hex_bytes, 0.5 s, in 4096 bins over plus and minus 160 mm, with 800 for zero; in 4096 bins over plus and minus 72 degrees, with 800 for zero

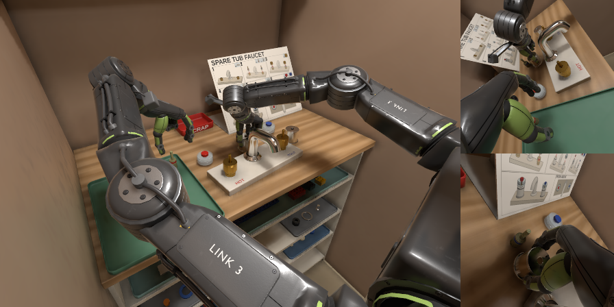R 50 466 758, 1 100 0, 51 -1 86, 46, tips 15 15 125, 24 75 126, 6 76 126, -10 40 66, -21 39 59. L -150 344 543, 1 100 0, -69 1 -72, 68, tips 15 -5 124, 24 -88 126, 6 -89 125, -10 -40 66, -21 -39 59. Base. Camera 505, -1 57 82, 100 1 0

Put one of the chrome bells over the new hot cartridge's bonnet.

7FE806778800800800B158109047C97F276D7E67ED76E7D68018007C680780E7CB800800800800800800489800800800800800800800800800800800800800800800800800800
